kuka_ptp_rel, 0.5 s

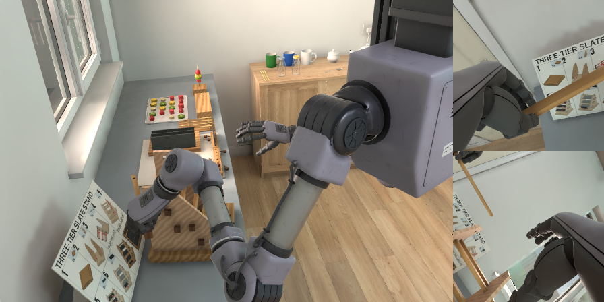R joints 15 -5 88 80 -59 -100, 597 -8 354, 64 57 -51, 2 66 75, 96, tips 15 -12 123, 26 105 124, 5 106 125, -16 106 122, -40 102 103. L joints -5 33 122 -2 -99 83, 417 469 371, 18 -6 -98, -32 -95 0, 8, tips 15 -37 124, 22 -59 125, 5 -59 125, -12 -43 56, -28 -40 51. Torso joints 678. Base. Camera -436 768 1083, 72 -48 -50, -58 -82 -6

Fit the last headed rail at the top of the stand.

L: PTP_REL {A1 -11.76, A2 10.26, A3 -7.79, A4 7.55, A5 25.04, A6 0.19}
L: GRIP(0.0)
